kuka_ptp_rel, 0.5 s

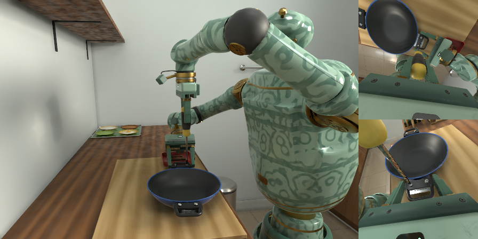R joints 59 54 -61 125 -108 52 -38, 441 -67 71, 14 81 -57, 98 -18 -1, 71. L joints 137 2 -101 91 -85 98 50, 425 -59 236, -1 -1 -100, -4 -100 1, 29. Torso joints 222. Base. Camera 621 698 384, -22 -96 -19, -97 22 -1

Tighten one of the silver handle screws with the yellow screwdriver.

R: GRIP(61.2)
L: PTP_REL {A1 0.69, A2 -0.18, A3 -1.20, A4 -0.28, A5 1.81, A6 -1.34, A7 59.49}
L: GRIP(19.3)
